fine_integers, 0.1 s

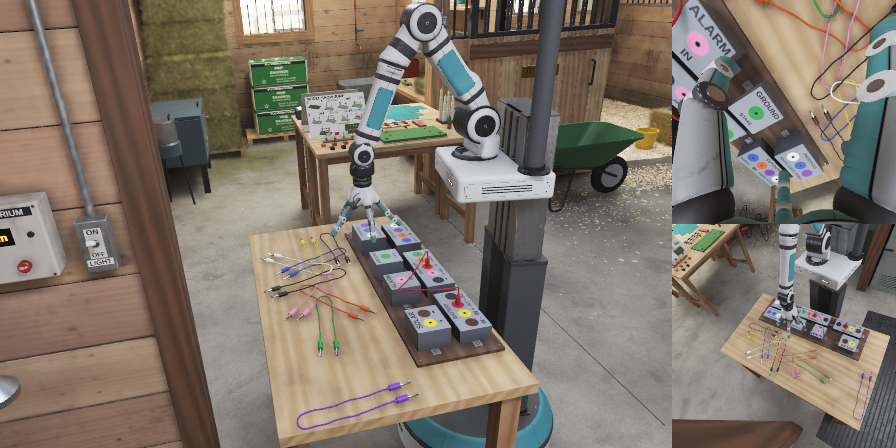R 427 64 184, 0 0 -100, 26 -97 0, 158, tips 0 -90 146, 113 -37 129, 53 73 146, -53 73 146, -110 -35 132. Base. Camera 521 1548 891, 0 -91 -42, -100 3 -5
42700,6362,18412,-31124,-4128,-38,15810,0,-8984,14649,11276,-3673,12886,5320,7273,14644,-5305,7301,14641,-10971,-3528,13215,0,0,0

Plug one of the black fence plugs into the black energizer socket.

43717,6450,19012,-31117,-4194,-11,15810,0,-8734,14649,11281,-3683,12876,5163,7123,14648,-5155,7101,14641,-11313,-3663,12866,17,-8,0
